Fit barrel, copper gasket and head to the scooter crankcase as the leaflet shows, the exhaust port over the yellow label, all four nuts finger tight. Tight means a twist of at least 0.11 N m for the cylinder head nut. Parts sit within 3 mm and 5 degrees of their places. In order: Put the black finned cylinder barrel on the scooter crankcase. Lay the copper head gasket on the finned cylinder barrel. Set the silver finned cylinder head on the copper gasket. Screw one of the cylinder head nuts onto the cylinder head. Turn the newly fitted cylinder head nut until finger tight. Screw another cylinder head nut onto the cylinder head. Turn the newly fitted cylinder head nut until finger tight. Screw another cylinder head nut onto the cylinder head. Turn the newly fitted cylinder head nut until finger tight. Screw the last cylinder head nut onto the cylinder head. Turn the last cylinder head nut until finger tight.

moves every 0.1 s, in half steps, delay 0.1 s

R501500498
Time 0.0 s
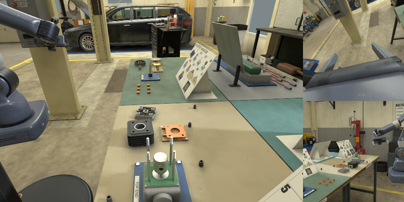C527 R373539493458536583591513540110e328474425

R505502496500498496500
R512508490498496490500
R528518481495490479500
R545528469491484466500
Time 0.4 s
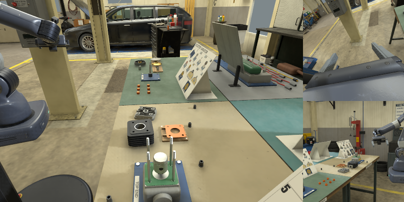C527 R376541491458541581590506544110e331473426

R561538457488474453500
R573548446486466445500
R583554440483458442500
R586554439480454442500
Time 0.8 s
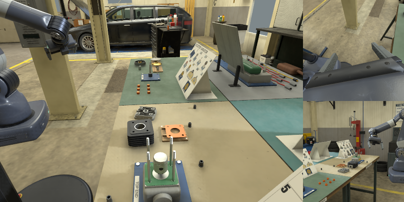C527 R394553478462568562569476568110e341473429

R590554436478448446500
R588554435478444450500
R589554433477440454500
R589552433475438458500
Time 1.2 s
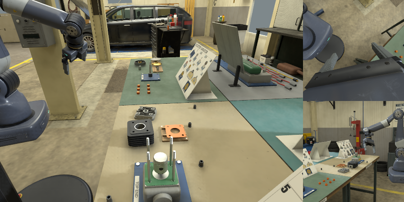C527 R413564464469589534523472593110e355474431

R589550433474434464500
R589550433473432470500
R588548435470432475500
R588548435467432481500
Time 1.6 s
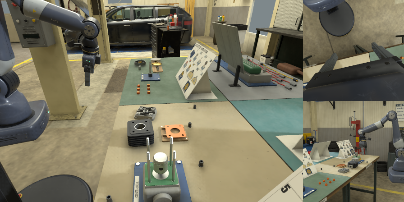C527 R430574451478597506476489596110e369477434

R590546434466430487500
R589544433465430493500
R588544435462432499500
R588544435461432502500
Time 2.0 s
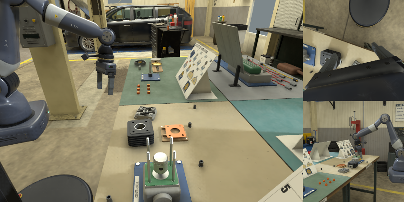C527 R450584436489595472430513571110e385485438

R588542435460434508500
R588540435459436515500
R589540438456440520500
R586538439455444522500
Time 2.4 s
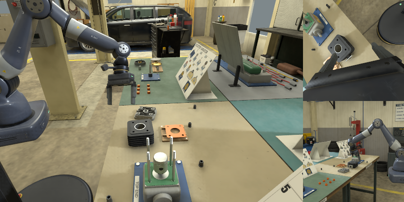C527 R472595420501578438403516519110e402497442

R578534446457450523500
R562526454464460522500
R546518468473472517500
R530512477481484510500
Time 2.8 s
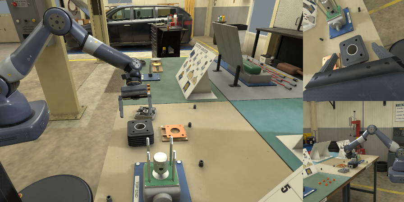C527 R485600411508562422400502491110e413511444

R514506489488492505500
hold
hold
hold
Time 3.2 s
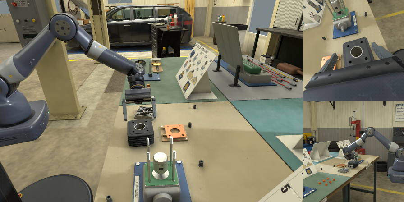C527 R486601410509560420401500489110e415513444

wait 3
R496498498
hold
hold
R499498497
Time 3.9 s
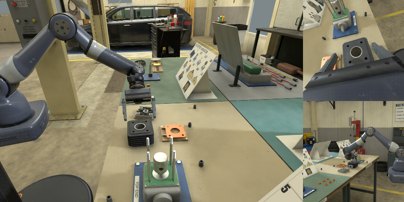C527 R486601410509560420401500489110e415513444

hold
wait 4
R497502494
R497508485
R497520476
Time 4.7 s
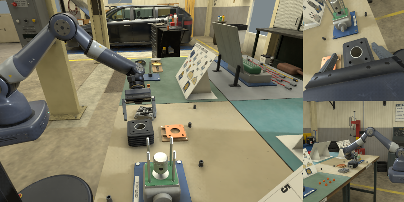C527 R486601409509560420401500489110e415513443

R496530473502502501500
R496536482
R498538495500500500500
R498530499
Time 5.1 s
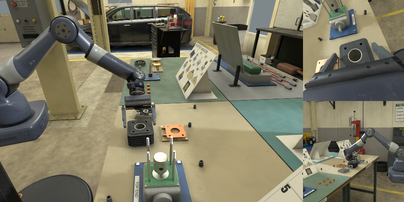C527 R486609405508560421401499489110e418517442

R497520501
R498510499
hold
hold
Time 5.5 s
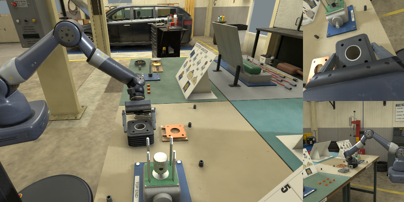C527 R486612405508560421401500489110e419519442

R498498499500500500476
hold
hold
hold
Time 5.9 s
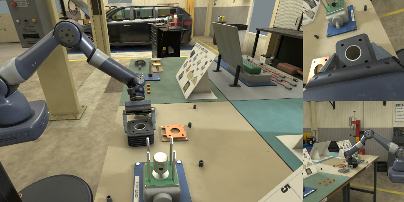C527 R486612405508560421401499489106e419519442

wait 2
R498486499
R498468499500498500500
R503438490500490496500
R510412480500480491500
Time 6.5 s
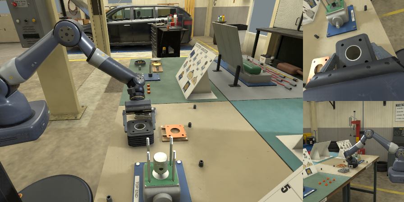C527 R486609404510561421401499487106e417515441

R517398468498466486500
R523400456499452484500
R524404449500448482500
R523404447501446480500
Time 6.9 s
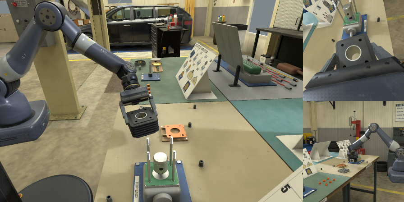C527 R491591396539559429410510459106e403497432

R523400447500446482500
R522396444500446482500
R523400438498446486500
R523410433494448490500
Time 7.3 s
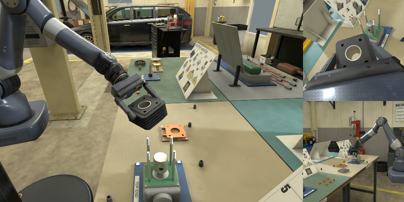C527 R496571383572552454437521425106e388486420

R522432432492454494500
R518454435491462500500
R516466434491466504500
R521476421489462508500
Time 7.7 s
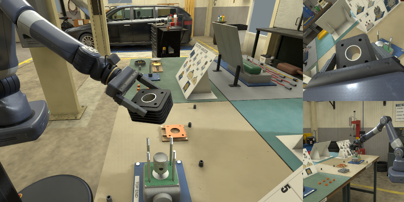C527 R502560367584551481469515406106e386487409

R525486405486454511500
R519496406482460513500
R514498421483468511500
R507502456490480506500
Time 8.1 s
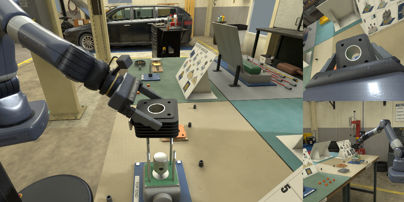C527 R506561348580560501499502400106e393498393

R502508479495492502500
R497502496
R496492500499500497500
R495488502
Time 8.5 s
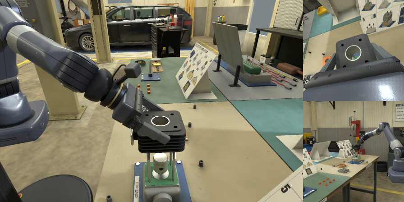C527 R507564345579561502503500400106e395501391

hold
hold
R497490501
R496494500498500499500
R496498500
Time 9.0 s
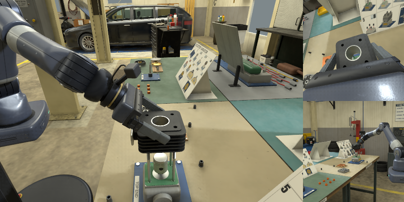C527 R507565345579561502503500400106e395501391

R496500500499500497500
R495500502
R493502501
R495500502
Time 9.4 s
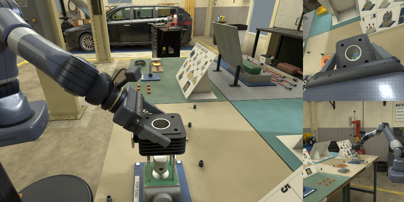C527 R507567345579561502503499400106e396502390

hold
R495488502
hold
hold
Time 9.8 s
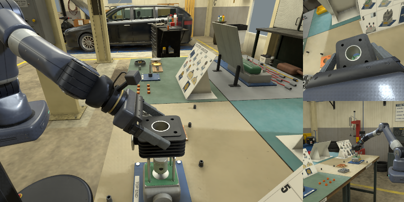C527 R507568345579561502503499400106e396502390

hold
hold
R495486502
R494486503
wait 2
R496498503
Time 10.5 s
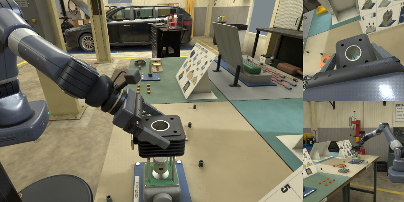C527 R507568345580561502503499400106e396502390

R496508503
R495522502
R494530503
R495536502501500498500
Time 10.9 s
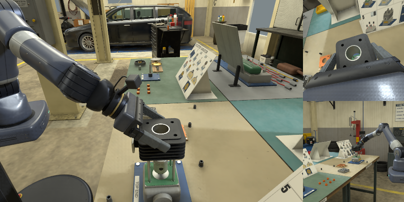C527 R507573345580560501503499400106e397504389

R495534502
R494534503
R494536503
R496534503
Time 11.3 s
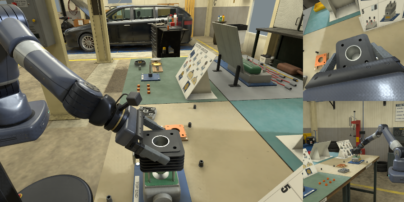C527 R507583345580560501503499400106e400508388

R495530504
R494522503501498498500
R495514504
R496508503
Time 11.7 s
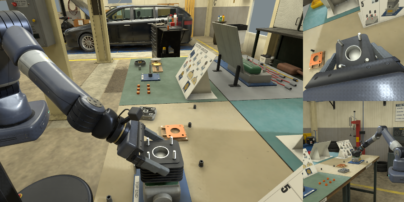C527 R507591345580560502503499400106e402511386

R495502504
hold
hold
R495490502501500498500
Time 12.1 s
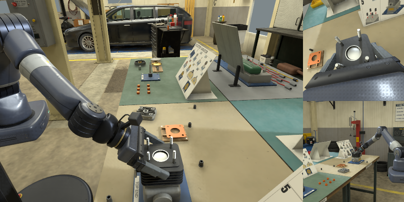C527 R507593345580560502503499400106e402512386

hold
hold
hold
R495490502
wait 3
R495490502501500498510
R497496501500500500500
hold
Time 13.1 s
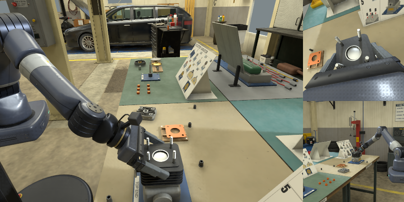C527 R507591345580560501503498400110e402511386

R496502503
R498488504
R498464504
R498438504
